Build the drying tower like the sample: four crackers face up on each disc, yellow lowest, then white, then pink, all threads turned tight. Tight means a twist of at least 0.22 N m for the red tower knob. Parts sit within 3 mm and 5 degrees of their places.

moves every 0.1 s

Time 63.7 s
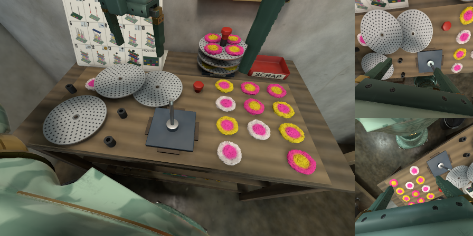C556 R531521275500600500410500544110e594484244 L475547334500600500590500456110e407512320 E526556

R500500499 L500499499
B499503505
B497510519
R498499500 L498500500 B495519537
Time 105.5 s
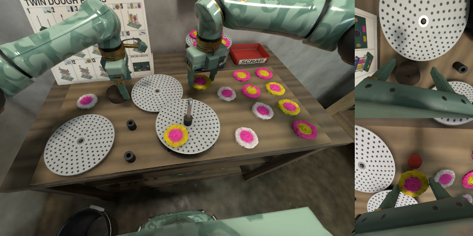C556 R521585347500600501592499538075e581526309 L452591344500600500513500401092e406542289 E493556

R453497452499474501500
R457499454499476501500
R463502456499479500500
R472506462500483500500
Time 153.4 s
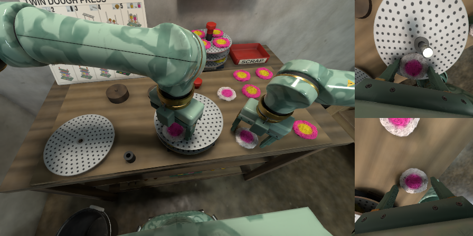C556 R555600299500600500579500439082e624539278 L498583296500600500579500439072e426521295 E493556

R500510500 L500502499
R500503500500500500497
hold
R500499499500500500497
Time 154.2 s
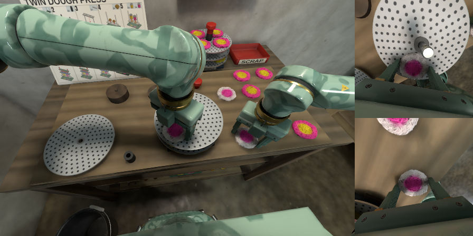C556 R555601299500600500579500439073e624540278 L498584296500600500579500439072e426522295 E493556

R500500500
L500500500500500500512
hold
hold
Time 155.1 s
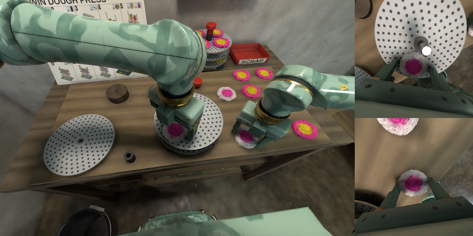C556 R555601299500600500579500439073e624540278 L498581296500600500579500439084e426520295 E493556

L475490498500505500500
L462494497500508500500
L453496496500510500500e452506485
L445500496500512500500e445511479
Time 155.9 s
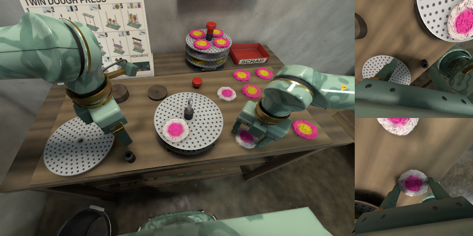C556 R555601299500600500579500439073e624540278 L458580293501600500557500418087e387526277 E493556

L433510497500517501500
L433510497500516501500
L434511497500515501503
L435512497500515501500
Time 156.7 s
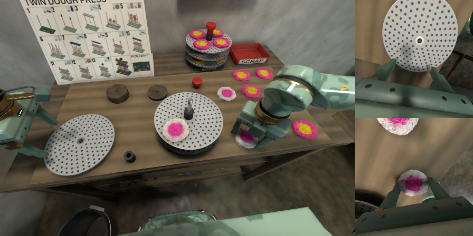C556 R555601299500600500579500439073e624540278 L408588291501600500521500402090e363536233 E493556

L466506498500506501503
L480503499500503501500
hold
L499500500
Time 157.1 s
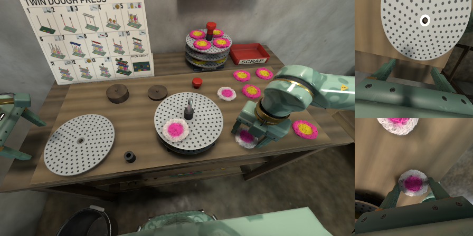C556 R555601299500600500579500439073e624540278 L396591291500600500513500401093e362535227 E493556

L500500500500500500500
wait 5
R500500500
hold
hold
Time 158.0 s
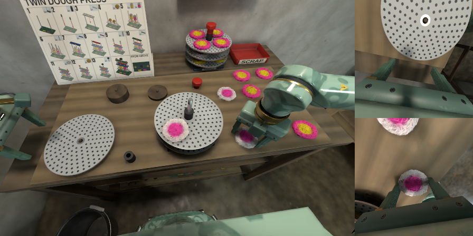C556 R555601299500600500579500439073e624540278 L396591291500600500513500401093e362535227 E493556

R500493500
R499485500500498500500e501490501
R496474498500487500500
R490466496500474500500
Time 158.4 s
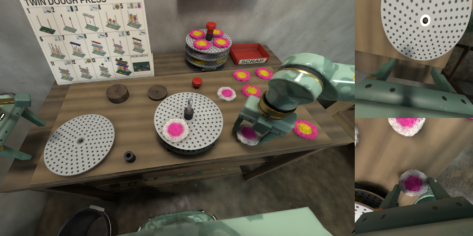C556 R554594299500600500586500449073e624537279 L396591291500600500513500401093e362535227 E493556

R483462496500462500500 L500500499
R475463496500454500500
R465468498500449500500
R457476500500448500500
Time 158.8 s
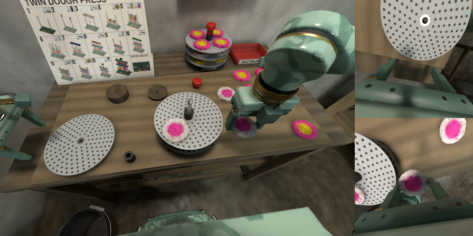C556 R542579298500600500599500514073e616528289 L396591291500600500513500401093e362535227 E493556

R452485501500448500500
R452493502500451500500
R457500502499459500500e458488525
R464506502499466501500
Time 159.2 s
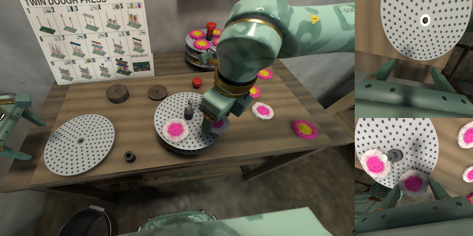C556 R523577299501600500570499572073e596522302 L396591291500600500513500401093e362535227 E493556

R480511501500481501500
R493514501
R500510500500499501500
hold
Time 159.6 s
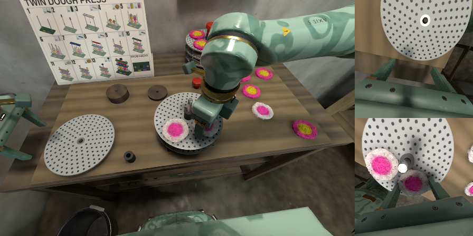C556 R519582299500600500561500580073e591524305 L396591291500600500513500401093e362535227 E493556

hold
hold
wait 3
R501502499
R502504499
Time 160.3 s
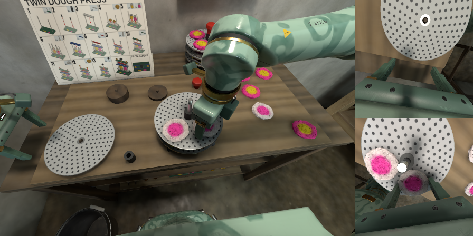C556 R520582299500600500561500579073e591524305 L396591291500600500513500401093e362535227 E493556

R502505500
R501504500
hold
R500500500500500500512
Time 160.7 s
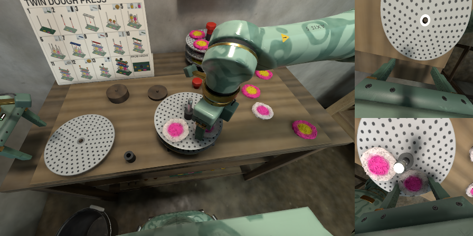C556 R520584299500600500561500579073e592525305 L396591291500600500513500401093e362535227 E493556

hold
R500500499
R500500499
R500499499
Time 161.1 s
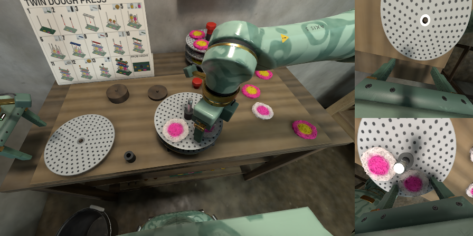C556 R520584299500600500561500579085e592525305 L396591291500600500513500401093e362535227 E493556

R500493500
R501487501
R505486507
R510488515
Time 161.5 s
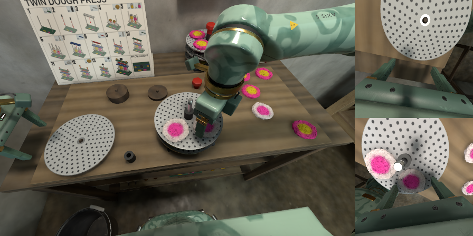C556 R521579301500600500561500579085e593523304 L396591291500600500513500401093e362535227 E493556

R516491524
R520494531
R524498537
R526501541
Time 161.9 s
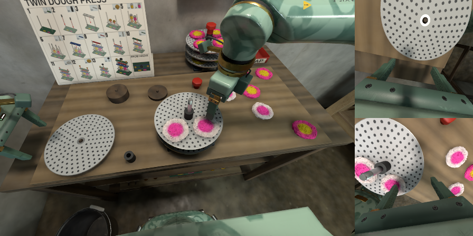C556 R530577315500600499561501579085e600521300 L396591291500600500513500401093e362535227 E493556

R527505543
R528509545
R526514543
R524518541501500500503
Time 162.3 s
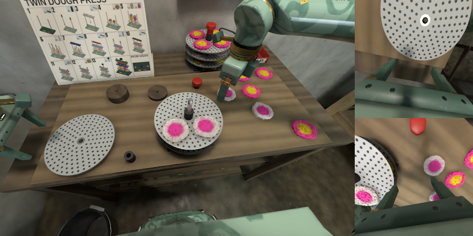C556 R540581331500600499561501579085e604522298 L396591291500600500513500401093e362535227 E493556

R520521537
R517523533
R512521525
R509517519
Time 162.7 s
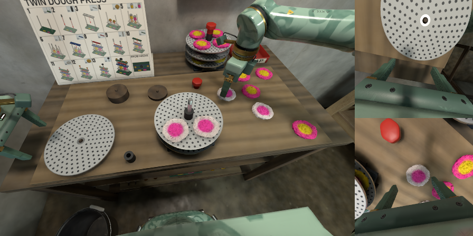C556 R548591346500600499561501579088e603527299 L396591291500600500513500401093e362535227 E493556

R505510510
hold
R500500500
hold
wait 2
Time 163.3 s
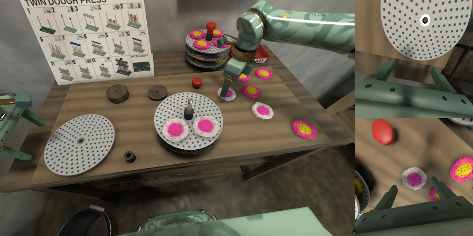C556 R549593348500600500561500579088e602528300 L396591291500600500513500401093e362535227 E493556

hold
R500509500500500500497
R500519501
R501522501
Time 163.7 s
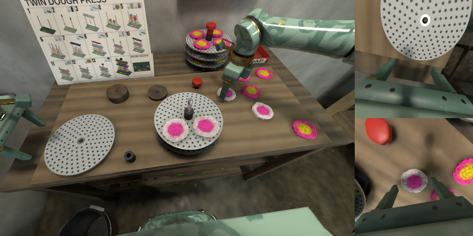C556 R549597348500600500561500579085e602530300 L396591291500600500513500401093e362535227 E493556

R500518500
R500510499
hold
R501500500500501500497
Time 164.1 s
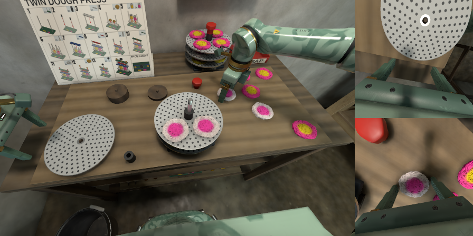C556 R549602348500600500561500579083e601533300 L396591291500600500513500401093e362535227 E493556

R500499500
R500499499500500500497
hold
R500499500500500500497
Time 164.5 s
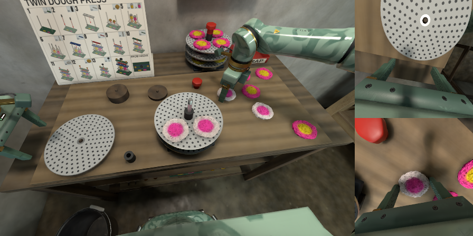C556 R549602348500600500561500579076e601533300 L396591291500600500513500401093e362535227 E493556

hold
R500500500500500500497
hold
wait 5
R500493499
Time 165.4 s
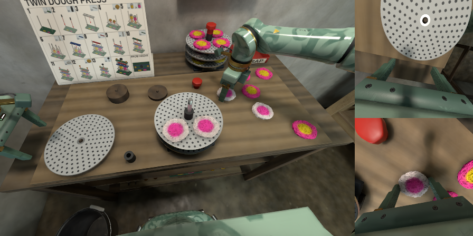C556 R549602348500600500561500579075e601533300 L396591291500600500513500401093e362535227 E493556

R499485499
R489475496
R477469493
R465465489500499500500
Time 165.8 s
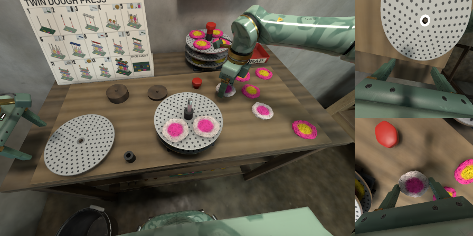C556 R544593347500600500561500579075e600528301 L396591291500600500513500401093e362535227 E493556

R456464485
R450468479
R446473475
R445481471500500500500
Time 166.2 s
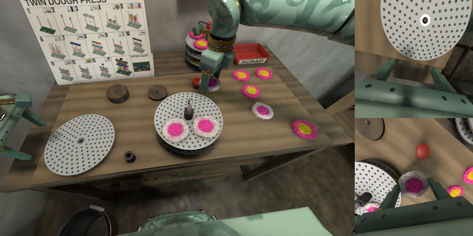C556 R524580339500600500561500580075e588522306 L396591291500600500513500401093e362535227 E493556

R445487469
R448493466
R453498466
R464504468
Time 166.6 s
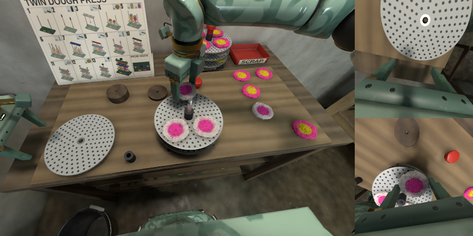C556 R505576327500600500561500580075e573520310 L396591291500600500513500401093e362535227 E493556

R475508471
R488512482
R496513493
R500509499
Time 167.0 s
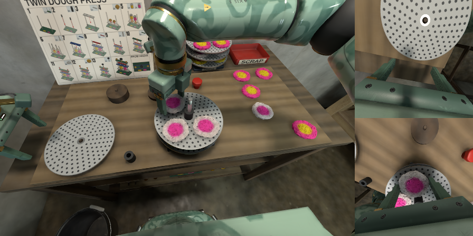C556 R495581318500600500561500580075e567523311 L396591291500600500513500401093e362535227 E493556

R501504500500501500500
hold
hold
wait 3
R500501499
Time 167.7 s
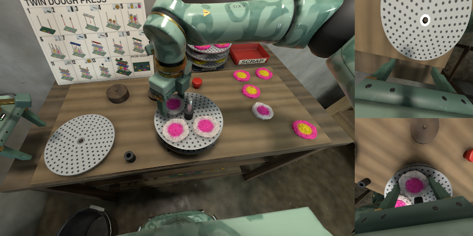C556 R496582318500600500561500579075e567524311 L396591291500600500513500401093e362535227 E493556

R499503499
R499504499
R500503500
hold
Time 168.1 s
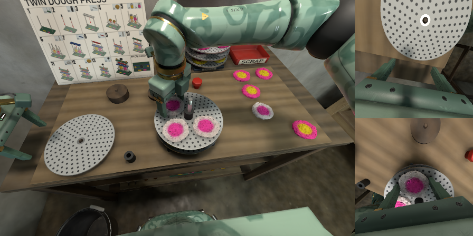C556 R495583318500600500561500579075e567525311 L396591291500600500513500401093e362535227 E493556

R501500500500500500512
hold
hold
hold
R500498499
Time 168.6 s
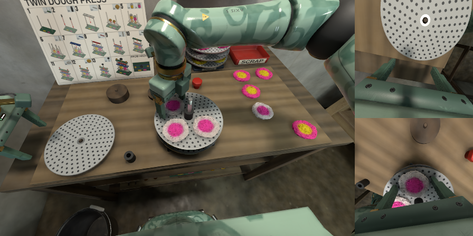C556 R496584318500600500561500579087e567525311 L396591291500600500513500401093e362535227 E493556

R500493499
R501488500500501500500
R509486502500507500500
R520488505500514500500
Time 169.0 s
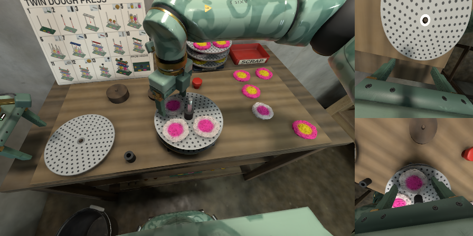C556 R497580318500600500564500577087e569523311 L396591291500600500513500401093e362535227 E493556

R532492508500521500500
R541495510500526500500
R549498510500530500500
R555501510500533500500
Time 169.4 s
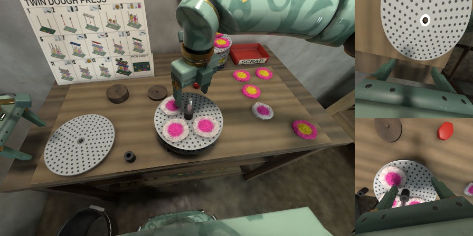C556 R513577322500600500587500549087e584523308 L396591291500600500513500401093e362535227 E493556

R561504508500534499500
R564507507500535499500
R565511505500535499500
R564513504500534499500
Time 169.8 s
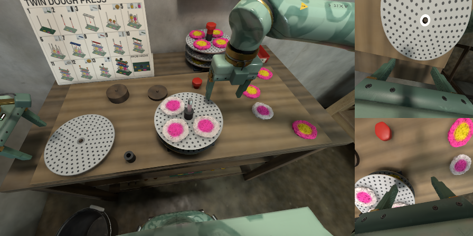C556 R539580325499600500600501501087e605527297 L396591291500600500513500401093e362535227 E493556

R563515503500532499500
R561517502500530500500
R557518501500528500500
R551517501500524499500
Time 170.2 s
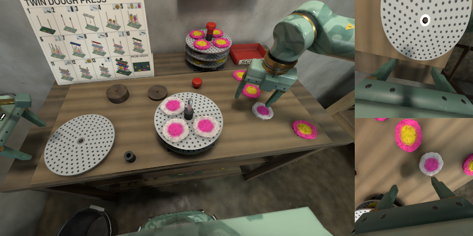C556 R564587326499600500591501458087e622532282 L396591291500600500513500401093e362535227 E493556

R541515501500519499500
R531512500500515499500
R518506500500508499500
R507502500
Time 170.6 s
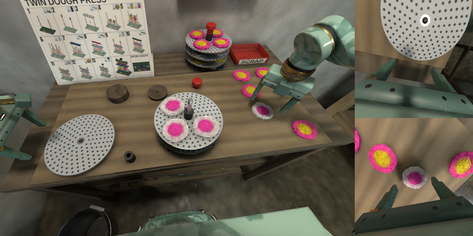C556 R577592326500600500580500439087e627534274 L396591291500600500513500401093e362535227 E493556

R500500500500500500500
hold
hold
hold
hold
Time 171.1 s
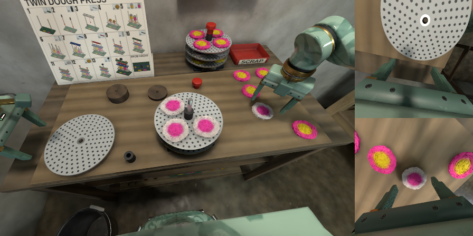C556 R578593327500600500579500439087e627534274 L396591291500600500513500401093e362535227 E493556

R500509499500500500497
R501519499
R501522500
R500518500
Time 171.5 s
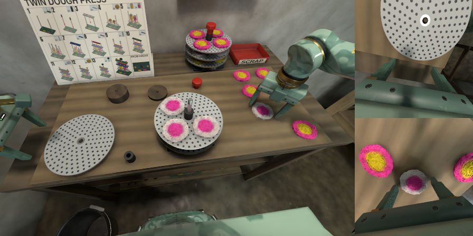C556 R578600327500600500579500439084e627536274 L396591291500600500513500401093e362535227 E493556

R500511499
hold
hold
R500499500500500500497
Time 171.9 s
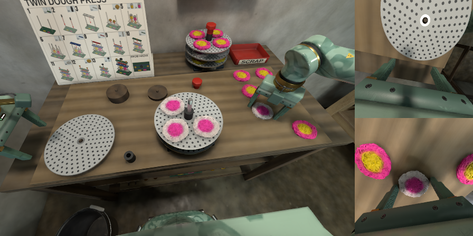C556 R578602326500600500579500439083e627537274 L396591291500600500513500401093e362535227 E493556

hold
R500499500500500500497
hold
R500499499500500500497
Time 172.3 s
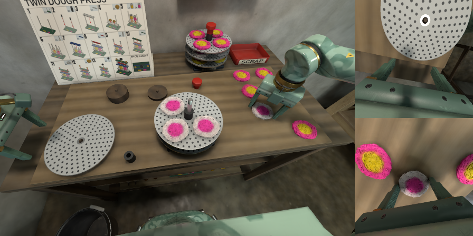C556 R578602327500600500579500439078e627537274 L396591291500600500513500401093e362535227 E493556

hold
R500500499500500500497
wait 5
R500493500
R498486500
